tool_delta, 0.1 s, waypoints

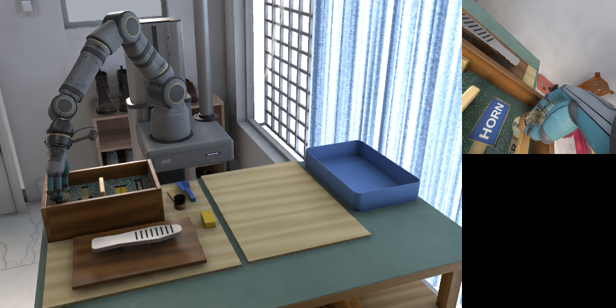R -439 553 1003, -4 100 -4, -3 -4 -100, 20, tips 13 23 104, 17 56 105, 3 55 105. Base. Camera 659, -1 41 91, 100 3 0

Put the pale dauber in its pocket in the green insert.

R499499520501500499485t500505499i501497499m500499499 B501501500
